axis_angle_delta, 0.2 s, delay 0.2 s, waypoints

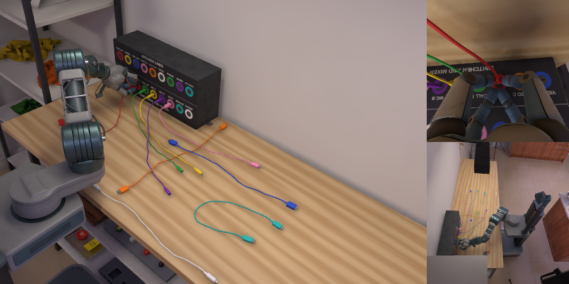R 712 307 80, 79 -6 -61, 50 63 59, 14, tips 0 -23 157, 24 0 157, 0 10 151, -10 0 152. Base. Camera -324 -940 1026, 63 48 -62, 64 -77 5

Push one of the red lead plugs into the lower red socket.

position: 0.3 0.0 0.0; gripper: 0.0; thumb: 0.0 1.4 -0.6; index: -2.7 -0.1 -1.5; middle: 0.0 -0.8 -0.5; ring: 0.8 0.0 -0.5
base: 0.0 0.0 0.0
